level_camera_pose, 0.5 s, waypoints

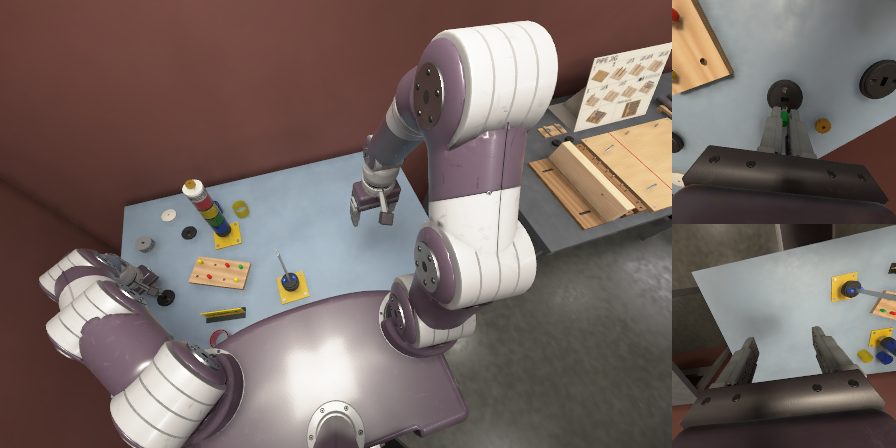R 88 602 368, 0 100 1, -95 0 -30, 76. L -604 935 270, 0 100 0, -58 0 -81, 12. Base. Camera 995, 0 87 49, 100 0 0
R522651342500600501405500470076 L349734318500600500442500419012 B500500500

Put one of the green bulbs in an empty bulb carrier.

L348739318500600500442500419000
